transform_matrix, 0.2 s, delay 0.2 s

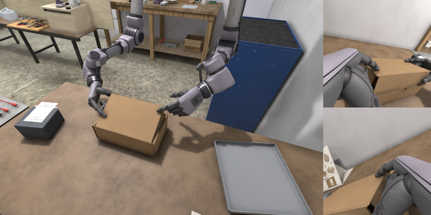R 548 -92 102, 0 93 -37, 100 -2 -6, 66, tips 16 -10 123, 25 97 126, 5 44 74, -11 40 66, -27 38 59. L 458 114 130, 2 -82 -57, -100 -3 0, 67, tips 15 12 123, 25 -95 127, 5 -44 74, -11 -40 66, -27 -38 60. Base. Camera 892 303 561, -65 -32 -69, -44 90 1
right matrix: 0.066 0.998 0.000 0.548 0.373 -0.025 0.927 -0.092 0.925 -0.061 -0.374 0.102; gripper: 0.066; thumb: 0.016 -0.010 0.123; index: 0.025 0.097 0.126; middle: 0.005 0.044 0.074; ring: -0.011 0.040 0.066; little: -0.027 0.038 0.059
left matrix: 0.014 -1.000 0.022 0.458 -0.571 -0.026 -0.820 0.114 0.821 -0.001 -0.572 0.130; gripper: 0.067; thumb: 0.015 0.012 0.123; index: 0.025 -0.095 0.127; middle: 0.005 -0.044 0.074; ring: -0.011 -0.040 0.066; little: -0.027 -0.038 0.060
base: 0.000 0.000 0.000

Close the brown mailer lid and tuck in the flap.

right matrix: 0.073 0.997 -0.004 0.540 0.375 -0.024 0.927 -0.095 0.924 -0.069 -0.375 0.106; gripper: 0.060; thumb: 0.016 -0.007 0.123; index: 0.024 0.091 0.127; ring: -0.012 0.040 0.065; little: -0.027 0.037 0.059
left matrix: 0.016 -1.000 0.020 0.457 -0.572 -0.026 -0.820 0.114 0.820 0.001 -0.572 0.129; gripper: 0.066; index: 0.025 -0.094 0.127
